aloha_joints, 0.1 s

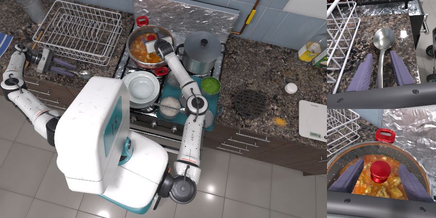R joints 89 -8 -92 43 -98 33 11, 708 190 170, 58 58 -58, 71 -71 0, 80. L joints 57 77 -82 39 -24 96 -120, 392 541 43, 27 -78 -56, -94 -33 0, 40. Torso joints 407. Base. Camera 8 -163 1093, 35 12 -93, 41 -91 4
[0.988, 1.350, -1.435, 0.675, -0.422, 1.670, -2.097, 0.31, 1.553, -0.133, -1.608, 0.755, -1.707, 0.584, 0.185, 0.62, 0.407, 0.000, 0.000, 0.000]

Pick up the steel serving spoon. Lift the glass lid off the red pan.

[0.988, 1.350, -1.435, 0.674, -0.423, 1.671, -2.097, 0.00, 1.552, -0.134, -1.608, 0.754, -1.707, 0.584, 0.183, 0.31, 0.407, 0.000, 0.000, 0.000]
